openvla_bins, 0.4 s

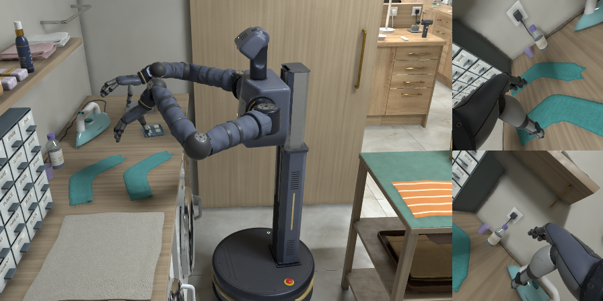R -473 -219 1837, -53 81 25, -76 -33 -56, 96, tips 15 -12 123, 21 106 124, 4 106 125, -13 107 122, -28 104 102. L -359 -57 1664, 1 89 45, 99 -9 15, 96, tips 15 12 123, 21 -106 124, 4 -106 125, -13 -107 122, -28 -104 102. Base. Camera 1774, -1 -89 -45

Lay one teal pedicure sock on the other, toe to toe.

142 156 147 120 205 95 255 128 128 128 128 128 128 128 128 128 128 128 128 128 128 128 128 128 128 128 128 128 255 128 128 128 128 128 128 128 128 128 128 128 128 128 128 128 128 128 128
